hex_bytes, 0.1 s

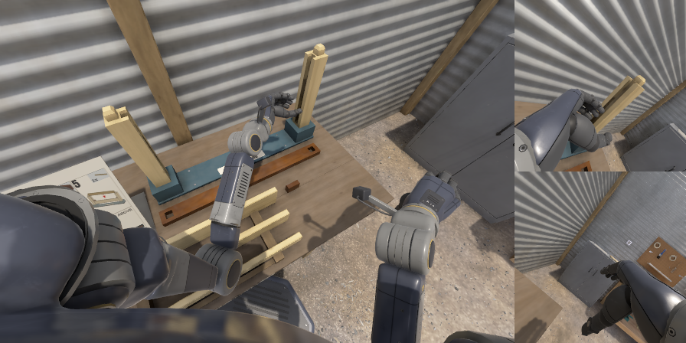R 385 449 231, 43 83 37, 62 -56 55, 96, tips 15 -12 123, 21 105 124, 4 106 125, -12 107 122, -28 102 104. L 116 426 531, 90 23 38, 38 5 -92, 40, tips 15 -19 125, 21 -74 126, 4 -74 126, -13 -75 121, -27 -77 109. Base. Camera 1379, 0 83 55, 100 0 0

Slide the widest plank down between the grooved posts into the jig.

7FA80180280080080000080080080080080080080080080080080080080080080080380580380080080094C80080080080080080080080080080080080080080080081074688B
